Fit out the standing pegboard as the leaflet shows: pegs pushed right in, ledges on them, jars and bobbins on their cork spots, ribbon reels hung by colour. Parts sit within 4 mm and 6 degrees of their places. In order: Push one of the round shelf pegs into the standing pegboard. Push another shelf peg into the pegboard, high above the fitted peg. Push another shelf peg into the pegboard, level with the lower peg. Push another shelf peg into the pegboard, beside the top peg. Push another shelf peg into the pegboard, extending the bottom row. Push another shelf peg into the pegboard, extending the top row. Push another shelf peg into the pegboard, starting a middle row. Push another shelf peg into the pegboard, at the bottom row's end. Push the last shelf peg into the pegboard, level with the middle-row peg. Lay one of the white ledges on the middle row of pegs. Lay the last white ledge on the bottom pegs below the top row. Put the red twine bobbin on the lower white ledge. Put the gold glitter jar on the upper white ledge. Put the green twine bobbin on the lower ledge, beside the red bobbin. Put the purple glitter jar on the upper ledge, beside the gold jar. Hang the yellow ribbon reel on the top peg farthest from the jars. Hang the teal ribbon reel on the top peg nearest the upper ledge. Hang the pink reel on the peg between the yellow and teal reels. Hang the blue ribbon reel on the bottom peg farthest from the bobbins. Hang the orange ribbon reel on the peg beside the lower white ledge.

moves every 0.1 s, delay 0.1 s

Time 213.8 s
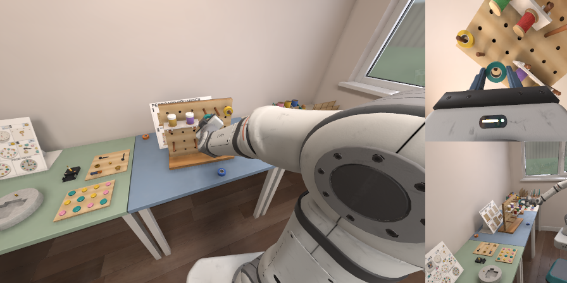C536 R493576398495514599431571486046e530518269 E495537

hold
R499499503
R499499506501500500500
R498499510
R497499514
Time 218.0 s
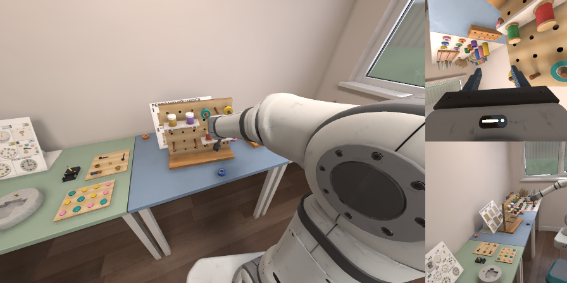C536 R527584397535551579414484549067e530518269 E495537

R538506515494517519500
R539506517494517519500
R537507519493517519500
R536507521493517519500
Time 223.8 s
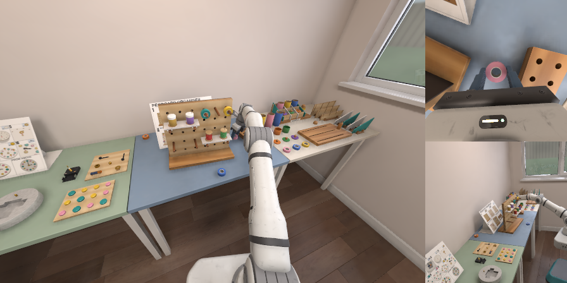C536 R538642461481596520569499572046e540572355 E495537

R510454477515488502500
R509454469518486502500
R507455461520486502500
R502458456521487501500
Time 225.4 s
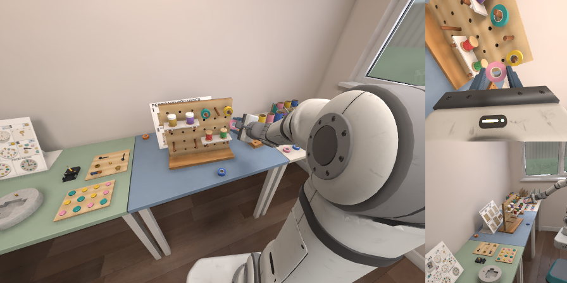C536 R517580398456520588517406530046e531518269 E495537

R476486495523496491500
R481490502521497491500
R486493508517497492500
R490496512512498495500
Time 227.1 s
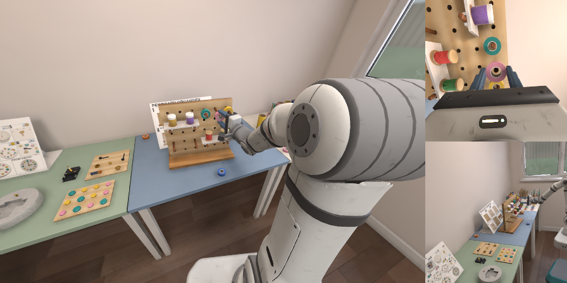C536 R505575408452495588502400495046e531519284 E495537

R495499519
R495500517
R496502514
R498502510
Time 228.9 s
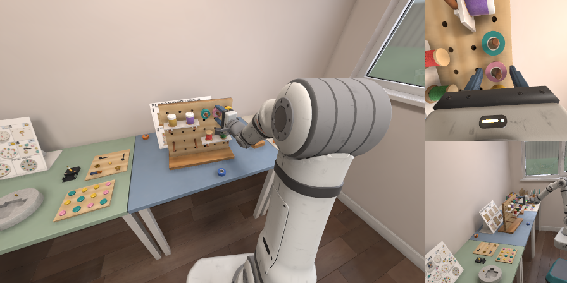C536 R503576417452495588502400495061e531521292 E495537

R503500487
R504500480
R506501476
R506501475
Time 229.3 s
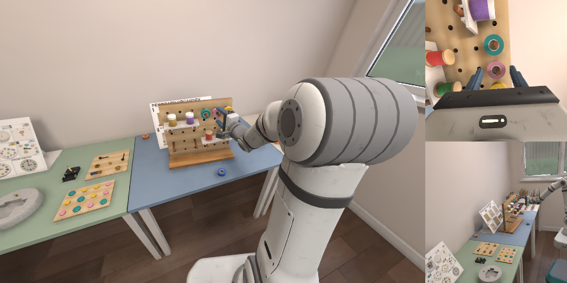C536 R505576409452495588502400495061e531520286 E495537

R505501479
R504500485
R502501492
hold
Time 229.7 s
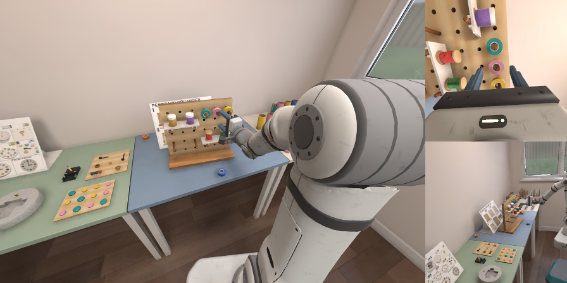C536 R506577402452495588502400495061e531519280 E495537

R500500499
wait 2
B500500501
B500500506
B500500513
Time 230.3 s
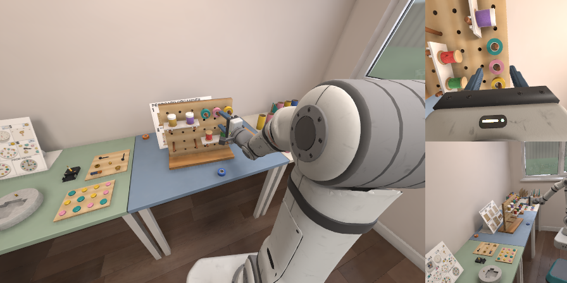C536 R506577402452495588502400495061e531519280 E495537

B500500524
R499500500 B500500533
B500500543
B501501552
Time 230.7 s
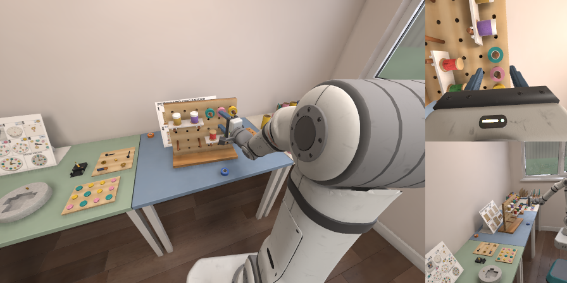C536 R506577402452495588502400495061e531519280 E495537

B501501561
R499500501 B501501570
R499499499 B501502577
B501502584
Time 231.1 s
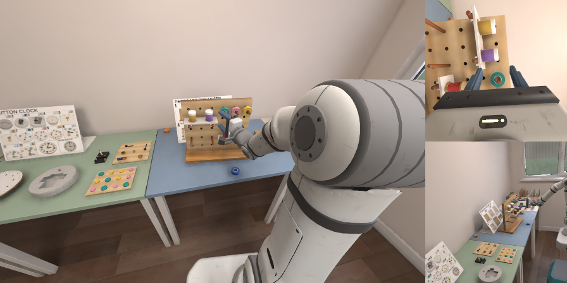C536 R506577402452495588502400495061e532519280 E495537

B500502592
B500503597
R499500499 B501505603
B501504607
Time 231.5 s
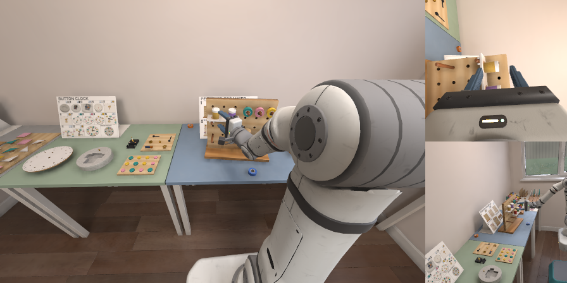C536 R506577402452495588502400495061e532519280 E495537

R501499499500499500500 B500505612
B501508612
B499507613
B498507617
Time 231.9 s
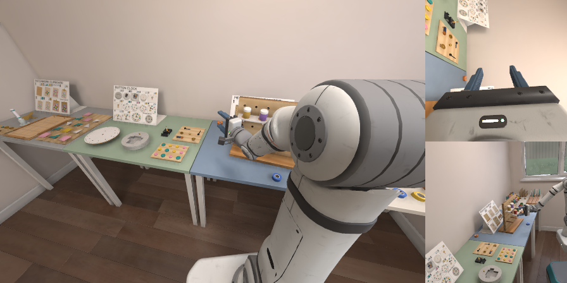C537 R506577402452495587501400496061e532519279 E495537

B504513612
B504511604
B499505595
R506496495 B500511595
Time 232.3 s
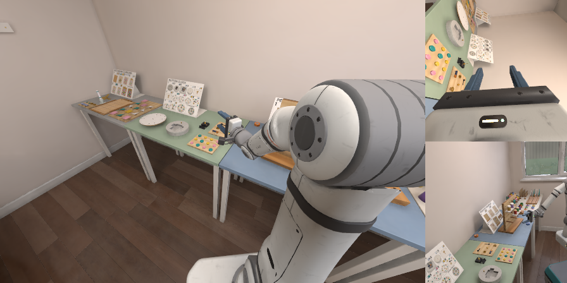C536 R505576402451494587502400495061e531519281 E495537

B499511601
B500510608
B504515601
B503512589
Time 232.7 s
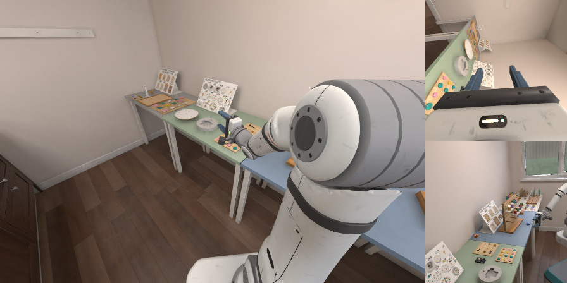C536 R506577402451496587501400495061e533519279 E495537

B502510586
B504514578
B501511570
B499511568
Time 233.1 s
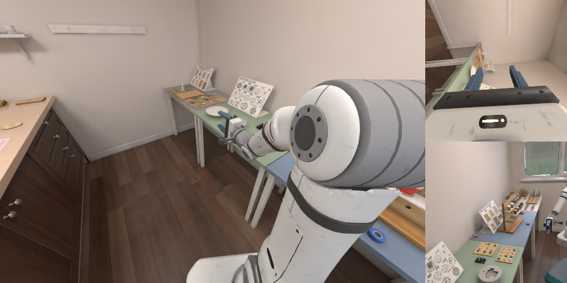C536 R506577402452495587502400495061e531519280 E495537

B500515562
R496503504 B498513559
B498514557
B499516547
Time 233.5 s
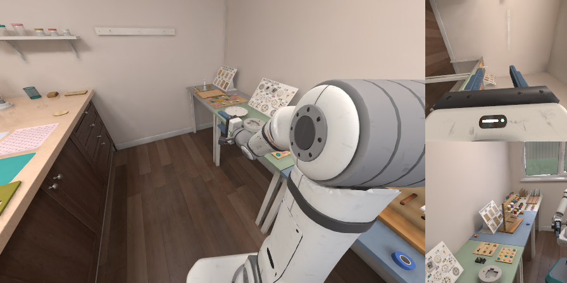C536 R506576402451495587502400495061e531519281 E495537

R499502502 B498515539
R503499498500501500500 B497516531
R500500500 B497516523
B497516516
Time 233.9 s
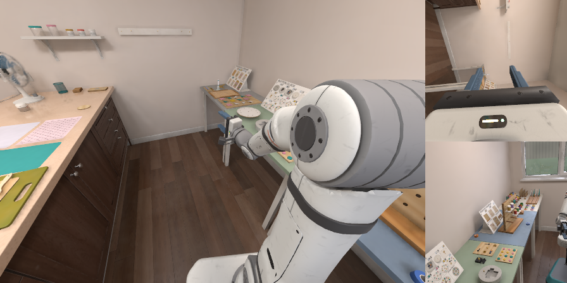C536 R506577402452495588501400495061e532519280 E495537

R503500501
R502500500
hold
R499499499
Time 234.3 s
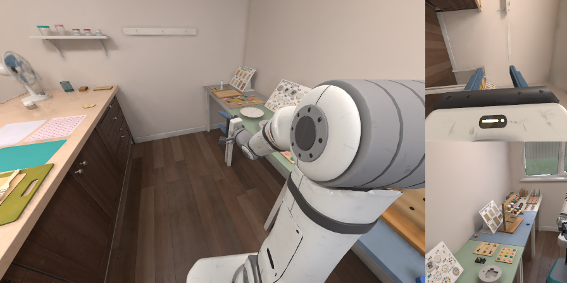C536 R507577402452495588501400495061e531519280 E495537

hold
hold
hold
B501500500
B504500499
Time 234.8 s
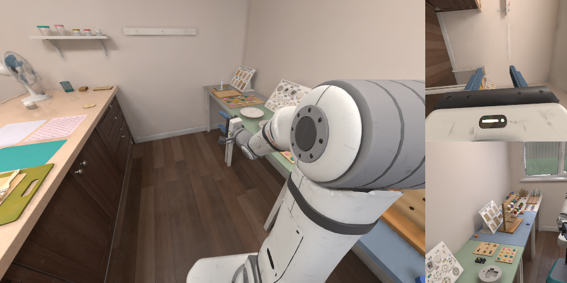C536 R506576402452495588501400495061e531519281 E495537

B506500497
B511500495
B517500492
B524500489
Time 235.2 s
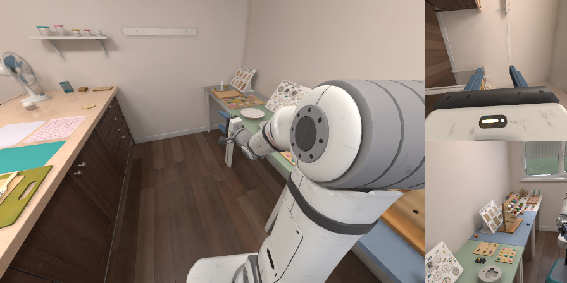C536 R506576402452495588501400495061e531519280 E495537

B530499485
B534499481
B539498477
R501500500 B544497474
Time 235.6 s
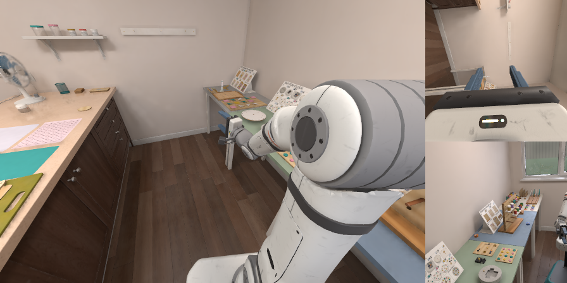C536 R506577402452495588501400495061e531519282 E495537

B548497473
B550496473
B552496473
B554495475
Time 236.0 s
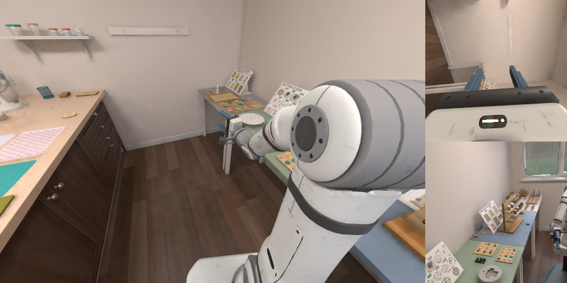C536 R507577402452495588501400495061e531519283 E495537

B556495476
B557495479
B557495482
R499500500 B556495485
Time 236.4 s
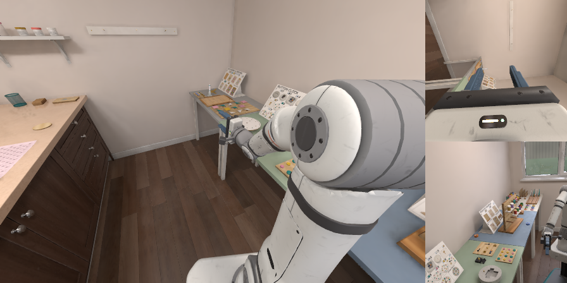C536 R507576402452495588501400495061e531519283 E495537

B554495487
B552495492
B550495494
B548495497
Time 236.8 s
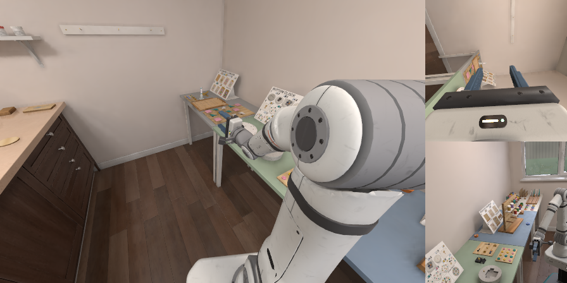C536 R506577402452495588501400495061e531519280 E495537

R500500500 B545495498
B541495499
B537495502
B532495504
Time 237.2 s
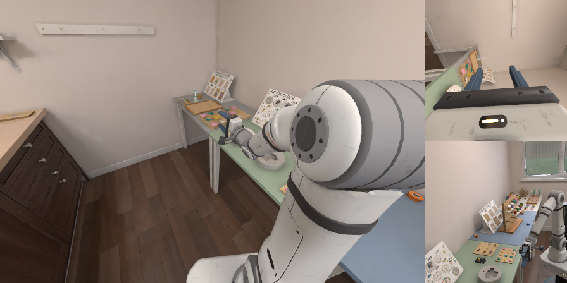C536 R506577402452495588501400495061e531519281 E495537

B527495506
B522495508
B517495509
B512495509
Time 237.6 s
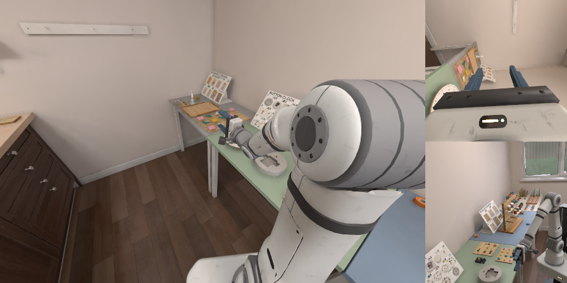C536 R506577402452495588501400495061e531519280 E495537

hold
hold
hold
hold
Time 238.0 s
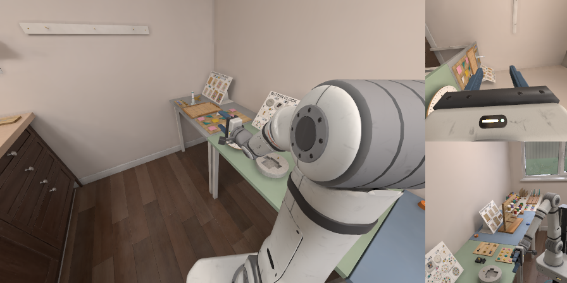C536 R506577402452495588501400495061e531519280 E495537

hold
hold
hold
hold
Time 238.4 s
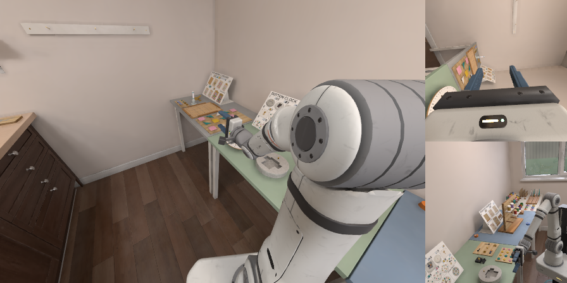C536 R506577402452495588501400495061e531519280 E495537

B500500500 E499500
E486500
E463500
E432499
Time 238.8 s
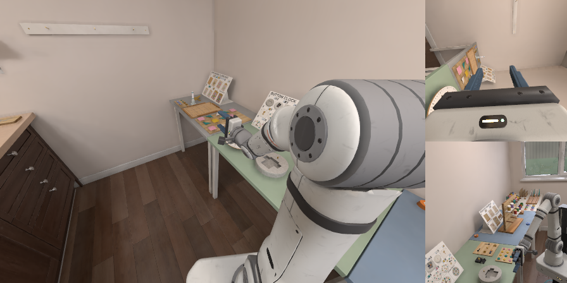C536 R497576402448495585501400495061e529519282 E492537

E401498
E374497
E355497
E343497
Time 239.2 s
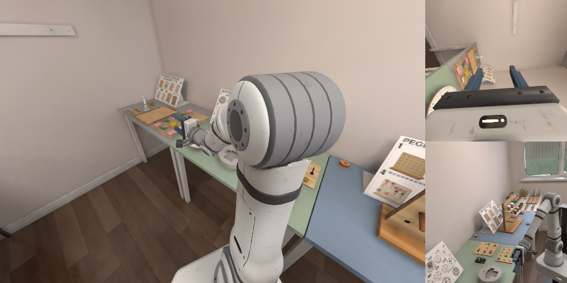C536 R416577382414495551503400497061e501519291 E464536

E340496
E346496
E361497
E383498
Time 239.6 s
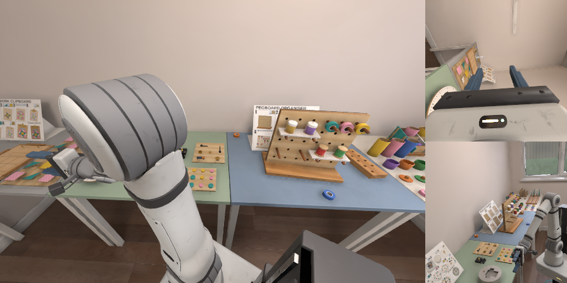C535 R344577311400495493505400499061e465519282 E430535

E412498
E446499
hold
hold
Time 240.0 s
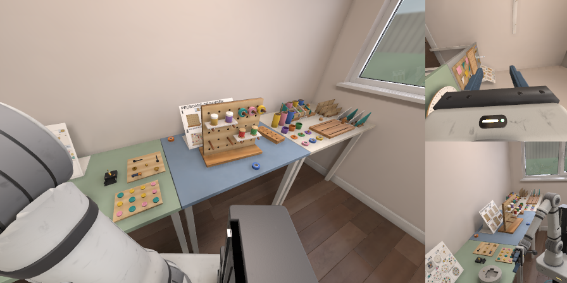C535 R325577248410495457505400501061e448519267 E408535

hold
hold
hold
hold
R507502507501498497506
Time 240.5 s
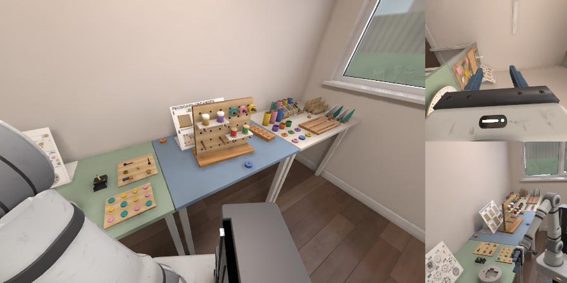C535 R325577247410495456505400501061e448519267 E407535

R515505515502497494500
R527508526503494490500
R536512535504492487500
R543514541504492486500
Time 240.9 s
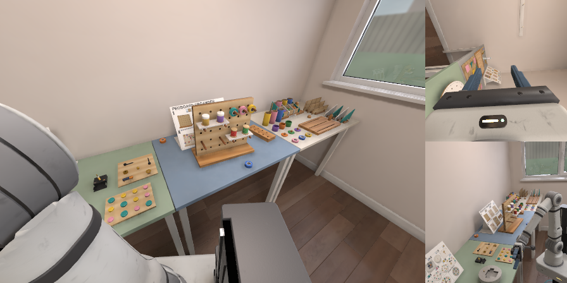C535 R335581257415509449491400497067e456519267 E407535

R546515542505492486500
R547516542506493486500
R548516542506494487500
R550515541506494488500
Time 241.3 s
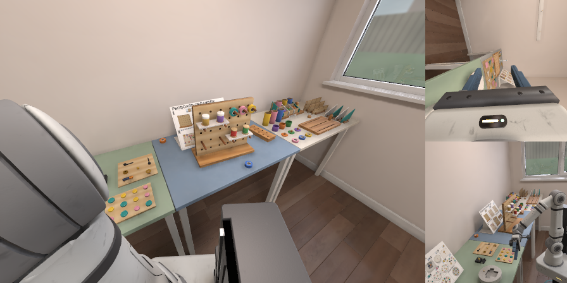C535 R356588275424530442472405487067e463518264 E407535

R550515541506494489500
R551515540506495489500
R551514539506496490500
R552513539506496491500
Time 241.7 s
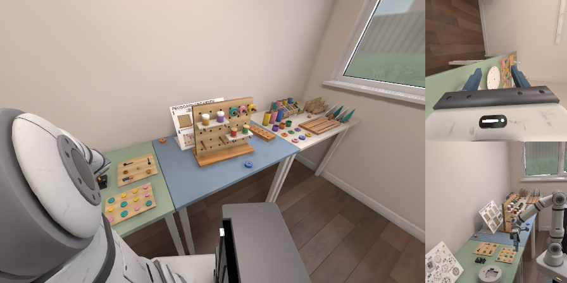C535 R379594293434546441459412477067e463518262 E407535

R552513539506497491500
R552513539506497492500
R553512538506497492500
R553512538506497492500
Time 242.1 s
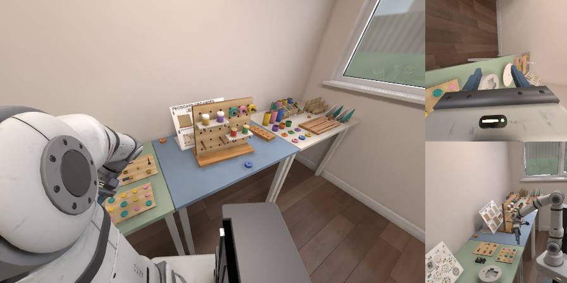C535 R402599310442559443450420468067e460518266 E407535

R553511538506498493500
R554511538506498493500
R554510538506498493500
R554510538506499493500
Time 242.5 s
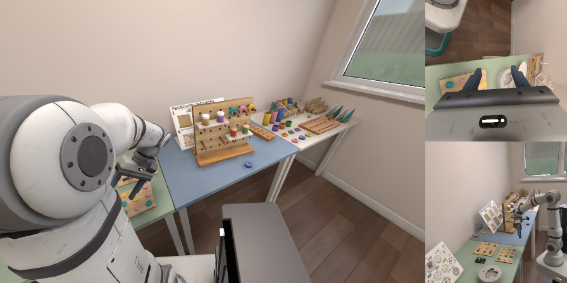C535 R429605328451570448442429460067e460519275 E407535

R554510538506499493500
R555509538506499493500
R555509537506499494500
R555509537506499494500
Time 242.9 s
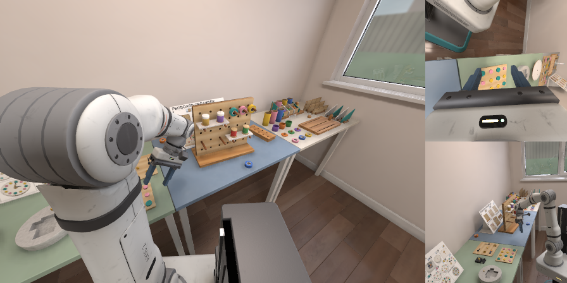C535 R450608341457577453436437455067e464521287 E407535

R555509538506500493500
R555508538506500493500
R556508538507500494500
R556508538507501494500
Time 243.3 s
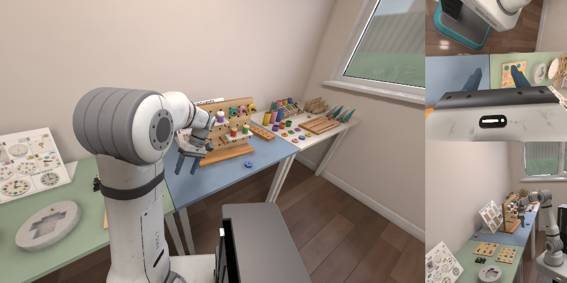C535 R475611357464585460431448451067e471525299 E407535

R556508538507501493500
R555508538506501493500
R555509538507502493500
R556509538507503493500
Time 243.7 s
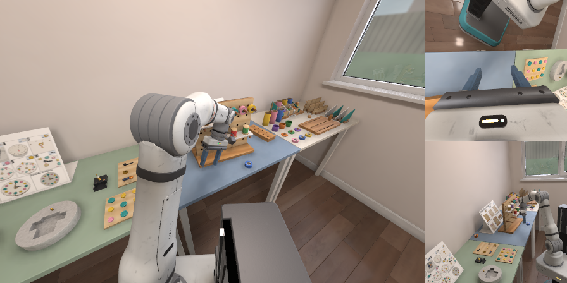C535 R499615373472591469424459449067e480531310 E407535

R556509537507503493500
R556510538507503493500
R556512538508503492500
R555514538509504492500
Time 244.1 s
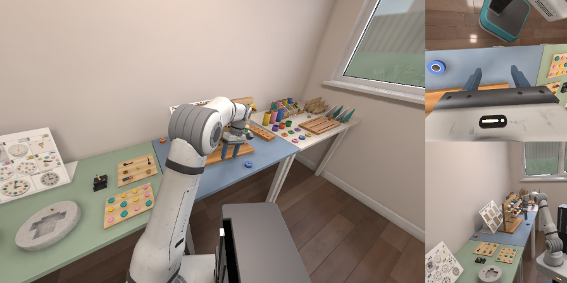C535 R524619388481596480418473449067e491541321 E407535

R554516538509505491500
R552521537509507490500
R547526533510508489500
R535530525509507491500
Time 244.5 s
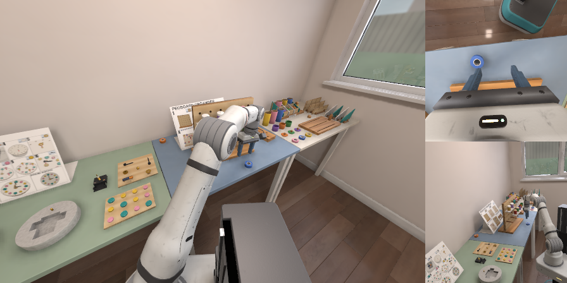C535 R548629404495600495410493457067e501553329 E407535

R522530517507505493500
R511523510504503496500
R503514504502501498500
hold
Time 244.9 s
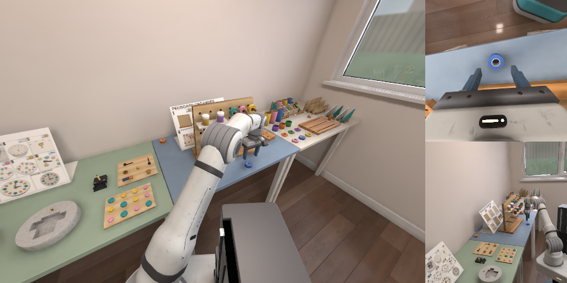C535 R553637407500600500408499460067e503557332 E407535

R499502501
hold
hold
hold
R499503499
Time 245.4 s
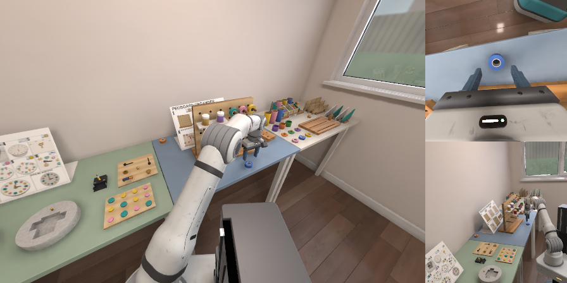C535 R553638407500600500408500460067e503557332 E407535

R500507499
R500512499
R500518499500501500500
R500520499
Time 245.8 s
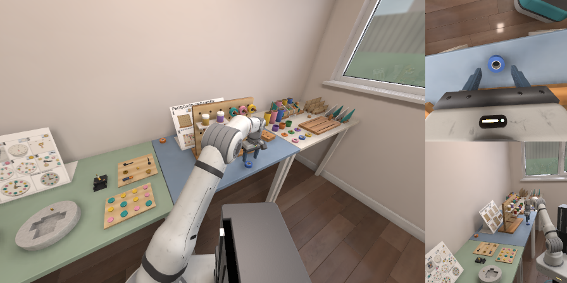C535 R553643407500600500408500461067e504558332 E407535

R500520499
R500517499
R500514500
R500508500
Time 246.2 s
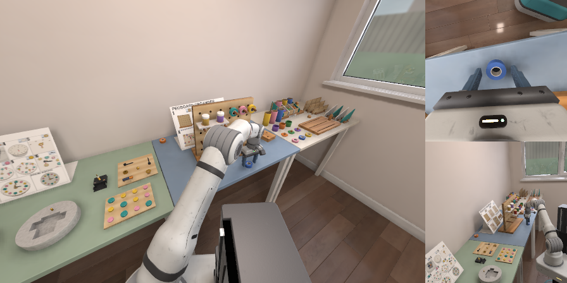C535 R553651407500600500408500461067e505560334 E407535

R500504500
hold
hold
R500500500500500500460
R499500500500500500460
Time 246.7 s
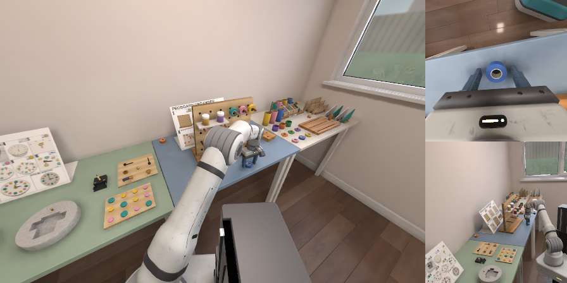C535 R553652407500600500408500461067e505560334 E407535

R499500500500500500460
R500500500500500500460
R500500500500500500460
R500500500500500500490
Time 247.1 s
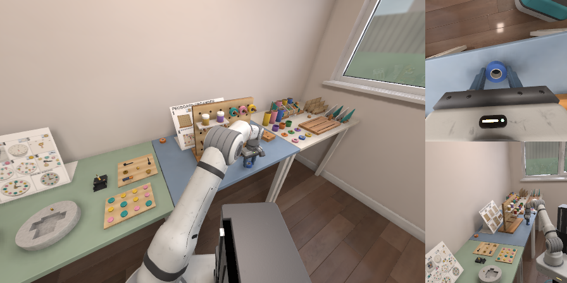C535 R553652407500600500408500461045e505560334 E407535

R500500500500500500490
R500500500500500500490
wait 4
R500496500
R500491500
R499484500501500500500
R498480500502500502500
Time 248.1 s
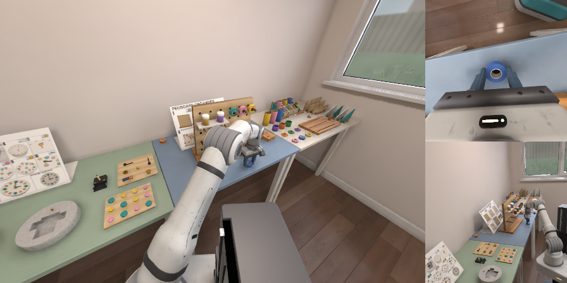C535 R553649407500600500408500461045e504559333 E407535

R496479501506499505500
R493482501510499509500
R488485500514499513500
R483487499517500516500
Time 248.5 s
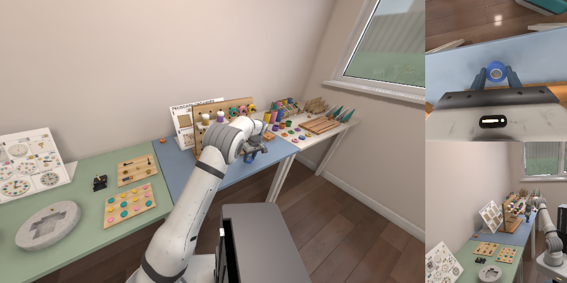C535 R550641407490599511409496460045e505553327 E407535

R478488497518501518500
R475489494518501518500
R471490492518502518500
R467491489518503519500
